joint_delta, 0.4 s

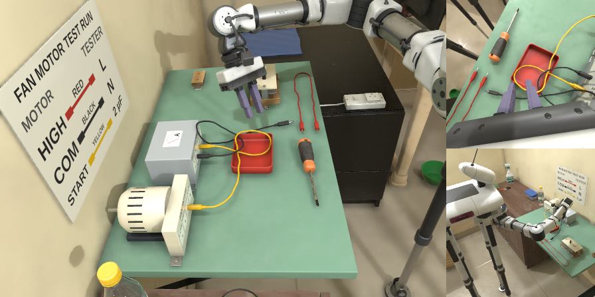R joints 73 95 -84 99 -58 101 -101, 649 -130 961, -29 34 -90, 75 66 1, 22. Torso joints 612. Base. Camera 573 607 1485, 17 -74 -65, -99 -13 -11

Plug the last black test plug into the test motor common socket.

R495609409521489516115500 T501 B500500500
